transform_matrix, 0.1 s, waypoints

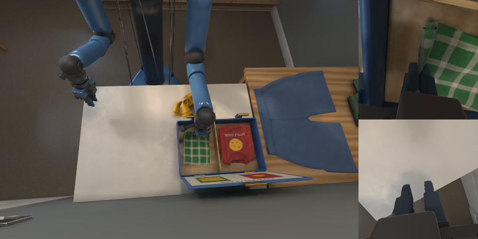R 381 -267 132, 21 0 -98, 95 -25 20, 20. L 529 236 40, 3 0 -100, 100 0 3, 5. Base. Camera 751 64 947, -31 9 -95, 6 100 7
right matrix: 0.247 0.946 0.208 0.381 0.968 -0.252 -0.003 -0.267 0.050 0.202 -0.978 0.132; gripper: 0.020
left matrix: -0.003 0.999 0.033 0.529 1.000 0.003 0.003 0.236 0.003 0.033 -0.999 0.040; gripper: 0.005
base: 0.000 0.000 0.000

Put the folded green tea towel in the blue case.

right matrix: 0.247 0.946 0.208 0.381 0.968 -0.252 -0.003 -0.267 0.050 0.202 -0.978 0.131
left matrix: -0.003 0.999 0.040 0.529 1.000 0.003 0.009 0.236 0.009 0.040 -0.999 0.040; gripper: 0.017
